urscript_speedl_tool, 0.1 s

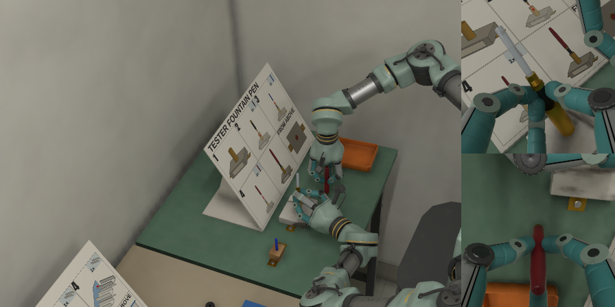R 157 1281 1314, 1 100 0, -65 0 76, 10, tips 0 -12 146, 11 6 146, -11 7 145. L 68 1263 1236, -61 0 79, 79 0 61, 4, tips 0 16 145, 5 -5 144, -4 -4 142. Base. Camera 2166, -6 66 75, 100 9 0

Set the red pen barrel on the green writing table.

speedl(in_tool([0.000, 0.000, 0.000, 0.00, 0.00, 0.00]), a=5) # right
rq_move(255) # right
set_thumb([0.000, 0.000, 0.000]) # right
set_index([0.000, 0.000, 0.000]) # right
set_middle([0.000, 0.000, 0.000]) # right
speedl(in_tool([0.000, 0.000, 0.000, 0.00, 0.00, 0.00]), a=5) # left
rq_move(208) # left
set_thumb([0.000, 0.000, 0.000]) # left
set_index([0.000, 0.000, 0.000]) # left
set_middle([0.000, 0.000, 0.000]) # left
set_base([0.000, 0.000, 0.00])
